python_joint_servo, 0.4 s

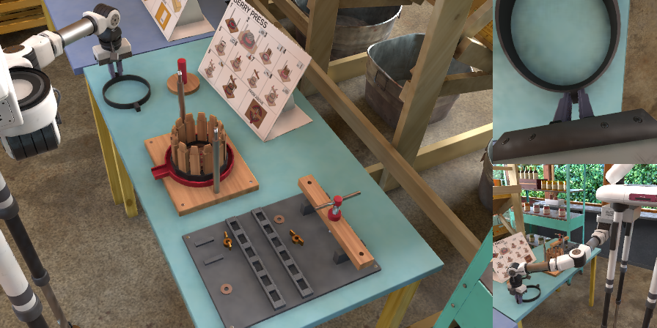R joints -93 76 90 58 102 83 119, 533 579 4, 0 0 -100, -100 -8 0, 13. Torso joints 677. Base. Camera 276 -909 1135, 31 61 -73, 91 -42 3
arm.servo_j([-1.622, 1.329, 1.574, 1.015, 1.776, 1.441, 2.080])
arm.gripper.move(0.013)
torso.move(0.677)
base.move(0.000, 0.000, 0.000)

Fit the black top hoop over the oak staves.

arm.servo_j([-1.712, 1.340, 1.504, 1.219, 1.804, 1.551, 1.910])
arm.gripper.move(0.000)
